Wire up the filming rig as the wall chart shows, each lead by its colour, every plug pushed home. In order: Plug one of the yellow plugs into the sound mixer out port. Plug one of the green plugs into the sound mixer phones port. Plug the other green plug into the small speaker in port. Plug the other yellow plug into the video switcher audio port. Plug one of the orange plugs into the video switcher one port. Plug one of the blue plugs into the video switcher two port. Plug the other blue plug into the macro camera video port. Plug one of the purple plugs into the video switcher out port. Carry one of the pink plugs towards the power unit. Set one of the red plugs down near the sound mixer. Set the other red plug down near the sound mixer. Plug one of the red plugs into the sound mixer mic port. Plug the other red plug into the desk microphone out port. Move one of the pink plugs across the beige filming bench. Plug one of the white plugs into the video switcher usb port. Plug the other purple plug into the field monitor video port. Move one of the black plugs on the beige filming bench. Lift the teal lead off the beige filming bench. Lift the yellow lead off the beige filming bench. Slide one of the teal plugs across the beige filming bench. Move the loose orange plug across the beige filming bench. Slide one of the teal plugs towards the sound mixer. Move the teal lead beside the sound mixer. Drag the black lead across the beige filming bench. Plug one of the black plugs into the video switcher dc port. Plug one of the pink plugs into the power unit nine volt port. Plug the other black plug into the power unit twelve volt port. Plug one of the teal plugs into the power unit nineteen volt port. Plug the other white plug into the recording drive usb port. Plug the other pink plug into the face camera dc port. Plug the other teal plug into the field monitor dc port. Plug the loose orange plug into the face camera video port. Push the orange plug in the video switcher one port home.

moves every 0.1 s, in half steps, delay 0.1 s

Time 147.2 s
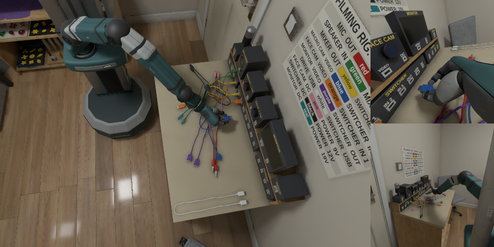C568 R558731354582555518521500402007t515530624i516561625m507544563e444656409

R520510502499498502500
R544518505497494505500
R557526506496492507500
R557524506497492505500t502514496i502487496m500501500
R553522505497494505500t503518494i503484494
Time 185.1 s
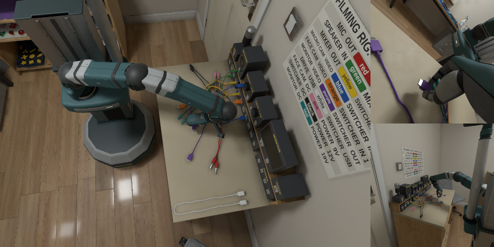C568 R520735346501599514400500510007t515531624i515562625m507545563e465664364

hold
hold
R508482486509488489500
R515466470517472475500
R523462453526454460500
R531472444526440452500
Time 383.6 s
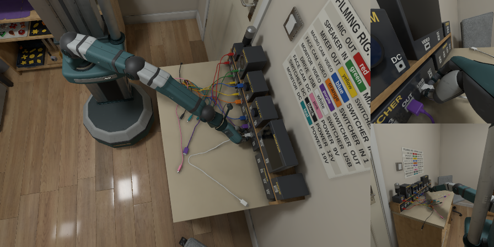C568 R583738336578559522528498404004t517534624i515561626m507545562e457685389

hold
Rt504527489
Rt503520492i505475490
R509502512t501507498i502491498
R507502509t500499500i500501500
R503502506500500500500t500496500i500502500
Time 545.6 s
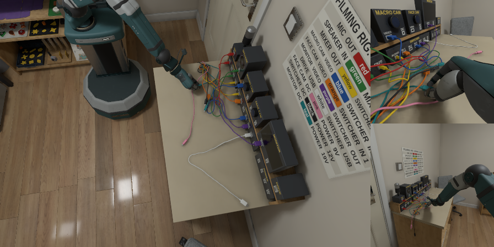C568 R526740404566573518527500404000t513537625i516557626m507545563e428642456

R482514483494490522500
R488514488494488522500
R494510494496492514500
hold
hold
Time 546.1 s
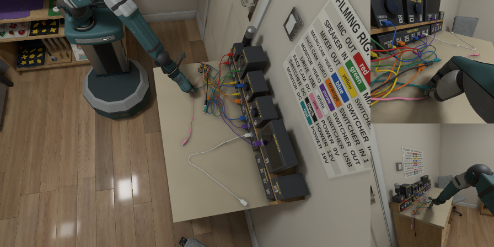C568 R521743401553583519533500406000t513537625i516557626m507545563e427643454

R500502500
Rt503514495i503487495
Rt503511496i502490496m500499502
Rt502502498i500498498m500498506
Rt501494500i498505500m500500507
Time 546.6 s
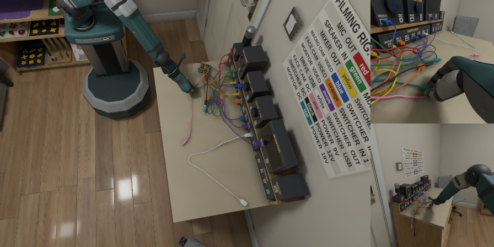C568 R521743400552583519533500406000t514537624i517557626m507545563e427643454

Rt501492500i498507500m499499508
Rt501493500i499507500
Ri500503500m500499504
Rt500499500m500500502
hold
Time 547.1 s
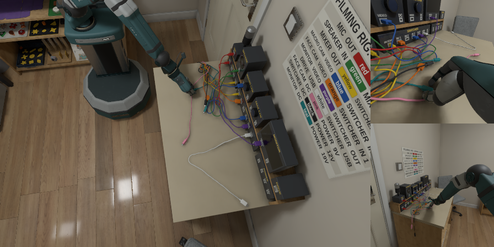C568 R521743400552583519533500406010t515529624i515565625m506543573e427643454

hold
hold
R496488500
R489472498
R486460492499500502500
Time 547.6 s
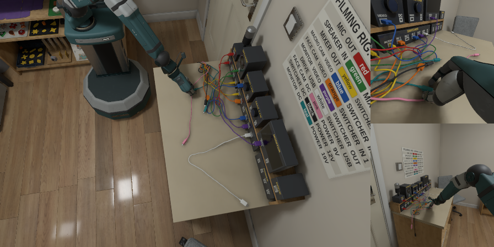C568 R521743400552583519533500406010t515529624i515565625m506543574e426642454

R490458485497498505500
R494460478498498508500
R494460475497496510500
R494472483
R498486492
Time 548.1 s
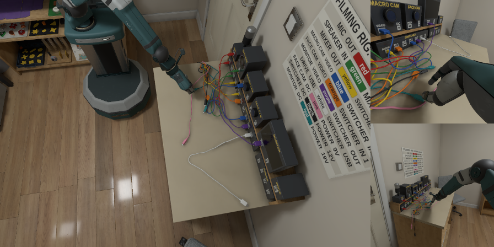C568 R519733396548586518535500406010t515529624i515565625m506543574e422638455

hold
hold
hold
hold
R500502500
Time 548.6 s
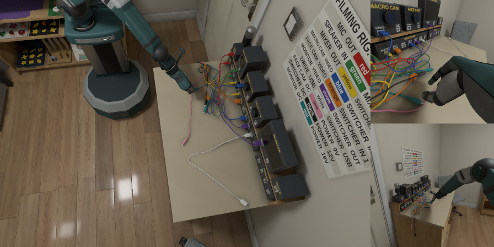C568 R518731395547586517535500406010t515529624i515565625m506543574e422637455

hold
hold
hold
hold
R507500500490486508500t500495500i500505500
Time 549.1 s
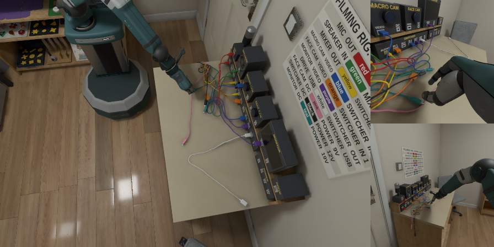C568 R518731395547586517535500406010t515529624i515565625m506543574e422637455

R517500498477470516500
R531498499464454525500
R537498501456442532500
R538498502449436535500
R540500503448434534500
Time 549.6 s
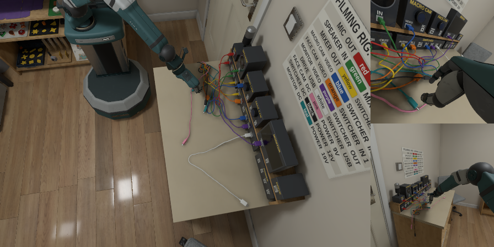C568 R524731395524597504567487427017t515524624i516570625m506543574e425641454

R539500504448434534500
R539502504448434534500
R536502505446434533500
R535506504448436530500
R532520500461450523500
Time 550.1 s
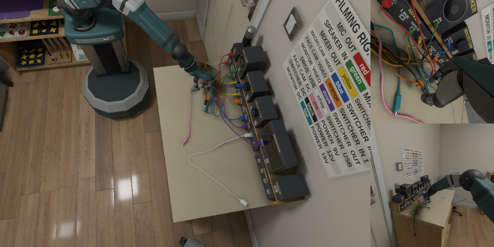C568 R533732394503593465599491485017t515524624i516570625m506543574e432648455

R531536495475468515500
R524546491487484506500
R517548491495494501500
R509540493
R503530495
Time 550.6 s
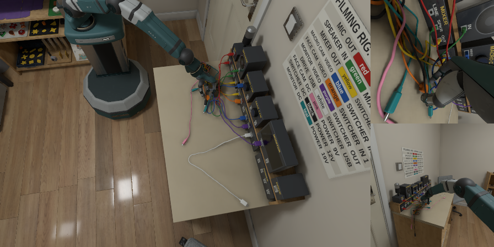C568 R539741392503587450600500507017t515524624i516570625m506543574e438659453

R499516497
hold
Ri499501500
hold
hold
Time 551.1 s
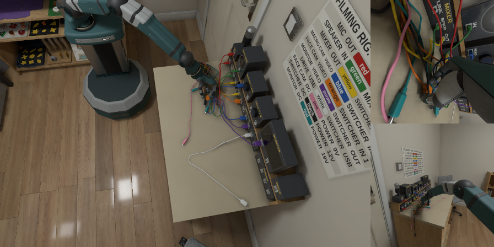C568 R539744392504586450600500507017t515524624i515569625m506543574e439661453

hold
hold
hold
Rt500504500i500497500
Ri500496500
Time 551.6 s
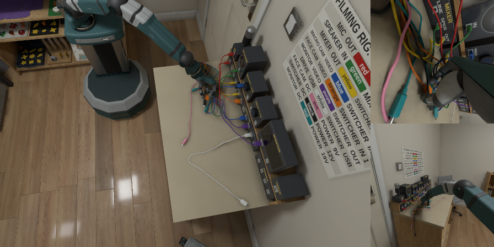C568 R539744392504586450600500507017t515524624i515569625m506543574e439661453

Rt500504500
Rt500504500i501495500
Rt500504500i501495500
Rt500504500i501494500
Rt500504500i501493500
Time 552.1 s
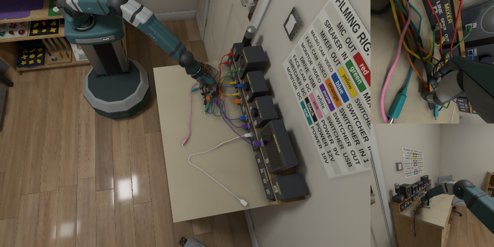C568 R540744392504586450600500507011t515530624i515567626m506543574e439661453

Rt500504500i500498499
Rt500506499i501490498m500500499
Rt501516495i503480494m500500497
Rt502525490i505470489
R497506498t503527488i506469487m500500497
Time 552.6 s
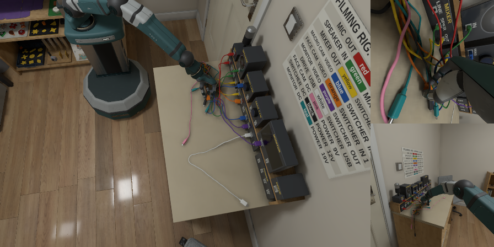C568 R540744392504586450600500507005t515534624i515564626m506543572e439661453

Rm500500497
Rm500500497
Rm500500497
Rm500500497
R498504496
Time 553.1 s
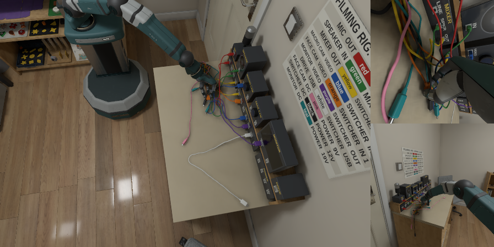C568 R540744392504586450600500507004t515535624i515564626m506543568e439661453

R491496499m500500497
R485484503502502501500
R481478505509508501500
R480478507516516500500m500501498
R479484504522522499500
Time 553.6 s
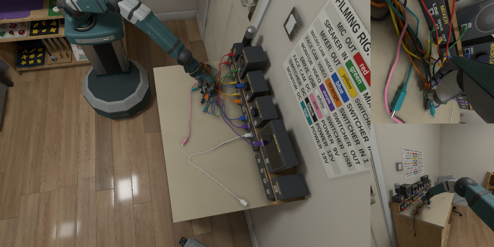C568 R537741393502588453600500503004t515534624i515564626m506544564e437657453

R479488504524526498500
R479490504524526498500
R482492503522522499500
R489496503513514501500
hold
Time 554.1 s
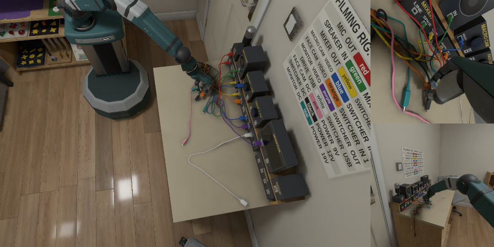C568 R532739394495596472598500482005t515534624i515564626m506544563e435654453

hold
hold
hold
hold
R483492506509512496500t503525490i506471488
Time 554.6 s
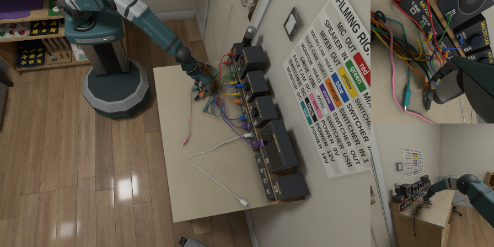C568 R531739395494596473598500481005t515534624i515564626m506544563e435654453

R464482514517524494500t502523491i505473489
R452476518521530492500t502521492i504475490
R452480523523532493500t502520492i504476491
R454486527524534491500t502520493i504477492
R456490532522534490500t502519493
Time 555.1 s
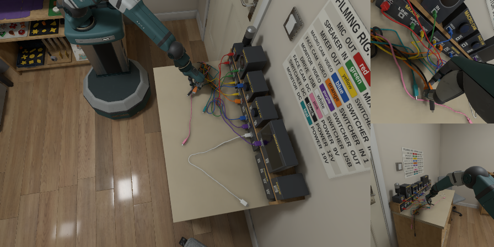C568 R522735400496599490591499460005t516534624i515564626m506544563e429645455

R457494538523532488500i504478492
R459498539521532487500m500501500
R462504541520530486500t502518494
R464510542520528486500
R472520537516524489500
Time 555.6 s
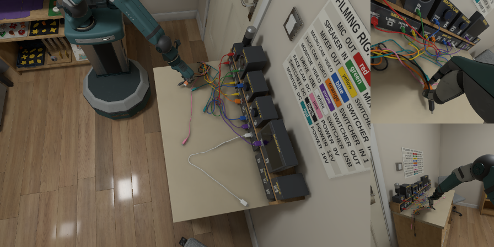C568 R512734410508599508576499435006t516533624i515563626m506545563e421634460

R478526529512516491500
R490528517507508495500
R496526507t501519494i503480493
R500516500
R500504500500500500500
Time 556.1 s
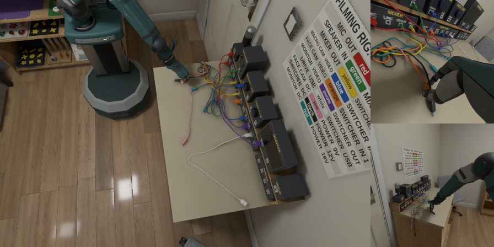C568 R508741415515598514569500427006t516533624i515563626m506545563e420632461

R500500500
hold
R498500499t501517494i503481494
R494502499499498502500t501516495i503483495
R489506498498496503500t501514495i503484495
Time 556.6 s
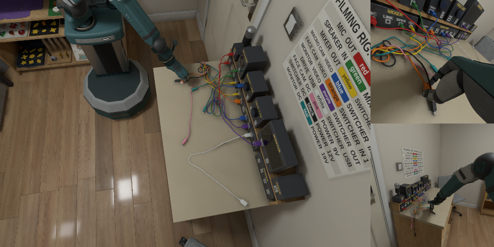C568 R508741415515598514569500427006t516533624i515563626m507545563e420633461

R488508497496496502500t500513496i502485495
R489506498496496502500
R494504499t500512497i502486496
hold
Ri502487496
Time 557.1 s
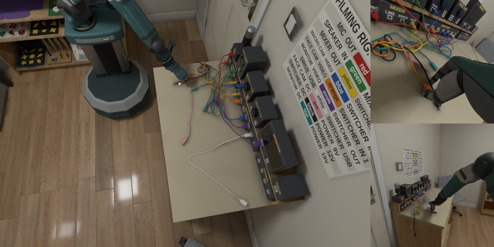C568 R506742415513598512571500429007t516532625i515563626m507545563e420632461

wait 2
Rt500512496
Rt500507498i501492498m500500502
Rt500498499i501501499m500499504
Rt499492500i500506500m500498509
Rt499491500i500507500m500499505
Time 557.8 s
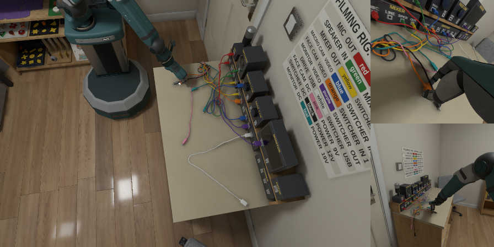C568 R506742415512598512571500429008t516531625i515564626m507545565e420632461

Ri499506500
Rt500497500i500502500m500500502
hold
hold
Rm500500502
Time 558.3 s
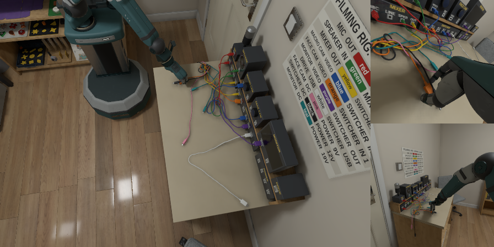C568 R506742415512598512571500429019t515523624i515571626m507543571e420633461

R500496500m500500502
R498480499
R498460499
R500452496503506495500
R505458491506516485500
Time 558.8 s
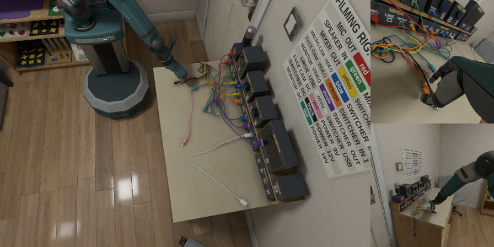C568 R506738414513598512571500429019t515523624i515570626m507543574e418631462

R508476482512534468500
R512492472519550451500
R515504467526556439500
R516510465529556434500
R518514464531548435500
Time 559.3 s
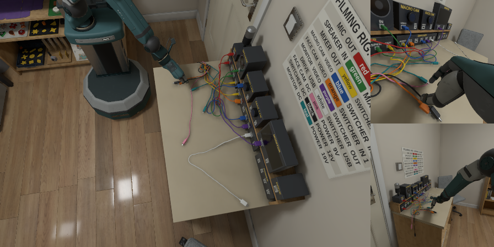C568 R510732409548587515542493410019t515523624i515570626m507543574e416630461

R523520465527538442500
R525528469517522463500
R525530473506508485500
R516520484
hold
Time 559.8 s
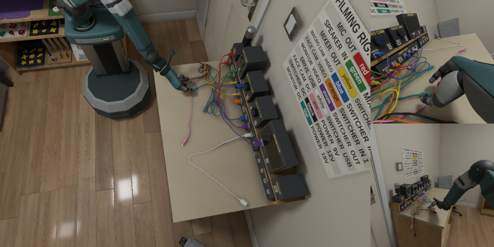C568 R517736401581558511514500401019t515523624i515570626m507543574e424639455

hold
hold
hold
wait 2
R498498499
hold
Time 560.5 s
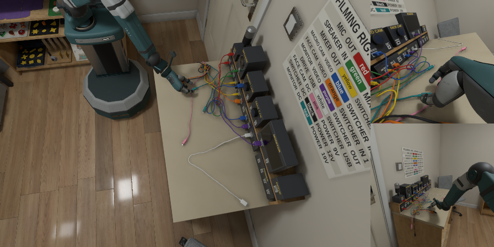C568 R518737401581558511514500401019t515523624i515570626m507543574e425641454

hold
hold
R503516502t500505500i500494500
R506530501
R508538502t500505500
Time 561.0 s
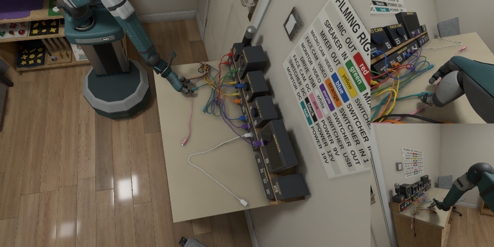C568 R518739401581558511514500401015t515525624i515568626m507543574e425641454

R508530502t500504499i500496499
R505518503t500499500i500499500
Rt500501500
R500502500500500500500
hold
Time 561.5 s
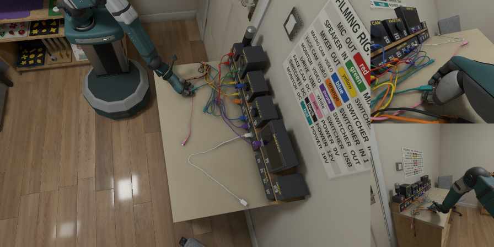C568 R520744401581558512514500401009t516530624i516564626m507543574e428646452

hold
Rt499502501i500496500
Rt499504500i500494500
Rt499505500i500494500
Rt499506500i500494500
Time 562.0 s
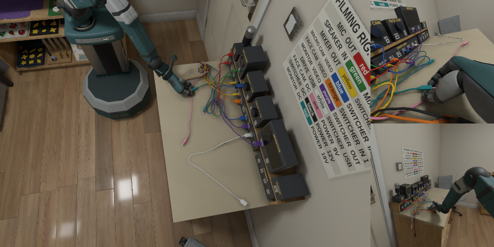C568 R520744401581558512514500401005t516531625i516560626m507543574e428646452

Rt499506500i501494500
Rt499503499i501496499
Rt500514495i502485495m500500499
Rt501524491i504476490m500500497
hold
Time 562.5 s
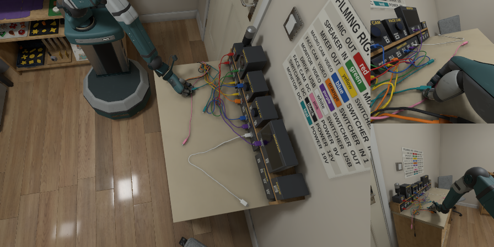C568 R520744401581558512514500401000t516535625i516556626m507543573e428646452

Rt500515496i503485495m500500497
Rt500514496i502486495m500500497
Ri501486495m500500497
Rm500500497
R508496507500498500500
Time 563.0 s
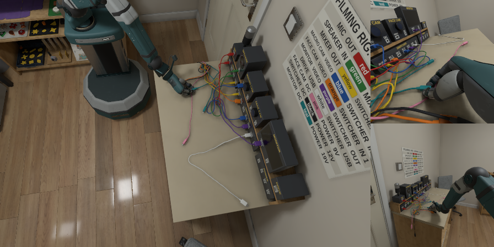C568 R520744401581558512514500401000t516535625i517556626m507543568e428646452

R517492515500496500500m500500497
R526492520500494500500
R527494521500494500500
R526498520499494502500m500501498
R526500520499494502500
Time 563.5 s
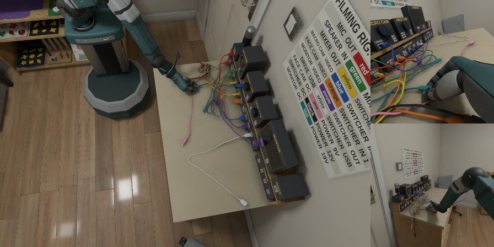C568 R525743405580558515518500402000t516535625i516556626m507544565e430646454

R527500521499494502500
R526500520500494500500
R518498513
hold
hold
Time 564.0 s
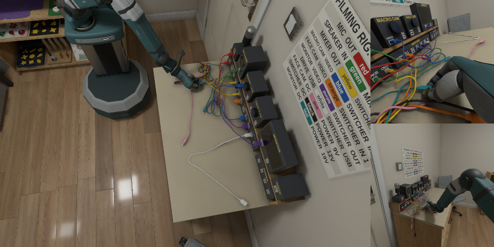C568 R531743409579559518522500402000t516535625i516556626m507545564e432647456

hold
hold
R504502498
R509502493
R511502493
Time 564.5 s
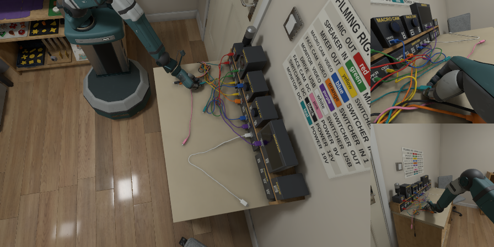C568 R531744409579559518522500402000t516535625i516556626m507545564e432648456

R511502493
R511500497
R512500500
R512500503500498500500
R511498504
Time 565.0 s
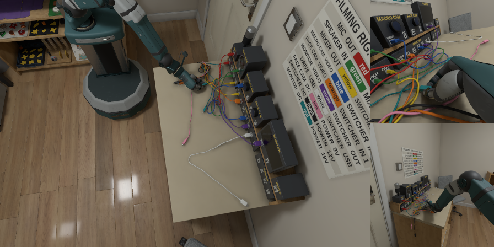C568 R534744408579558518523500403000t516535625i516556626m507545564e434650455

R510496506500498500500
R509496508500498500500
R511498509
R512498507500498500500
R513498505
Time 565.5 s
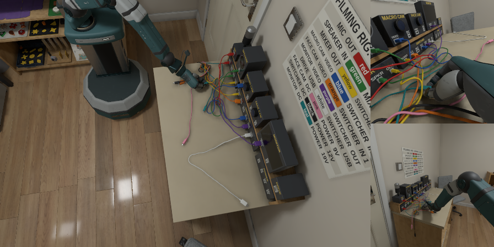C568 R537743410579559520524500403000t516535625i516556626m507545564e434650456

R514498504500498500500
R514498504
R511500504500498500500
hold
R502500501
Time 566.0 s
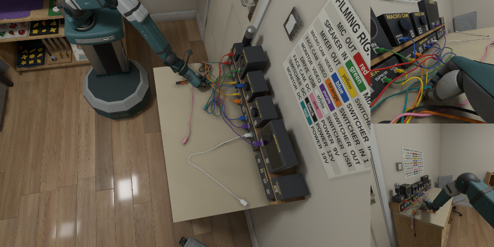C568 R540743411578559521526500403000t516535625i516556626m507545564e436652457

hold
hold
hold
hold
hold
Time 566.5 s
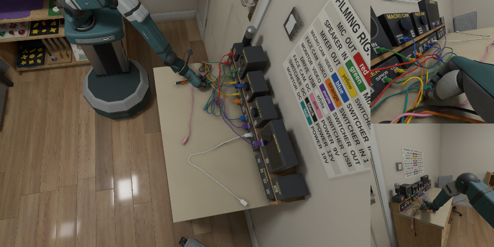C568 R541743411578559521526500403000t516535625i516556626m507545564e436652457

hold
hold
hold
hold
hold
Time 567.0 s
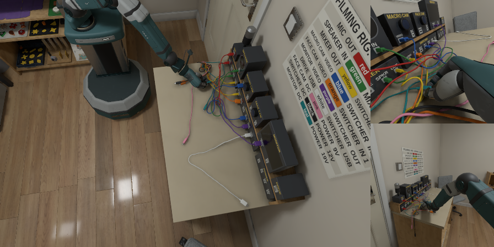C568 R541743411578559521526500403000t516535625i516556626m507545564e436652457

hold
hold
hold
R501496505
R503494511500498500500
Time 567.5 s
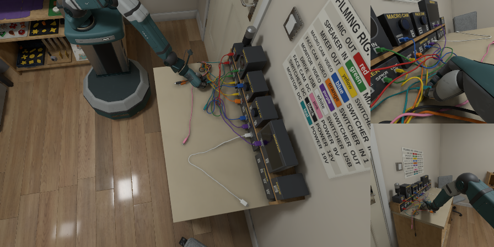C568 R541743411578559521526500403000t516535625i516556626m507545564e436652457

R507496511
R511498509500498500500
R515500506500498500500
R518500506500498500500
R516500505500498500500
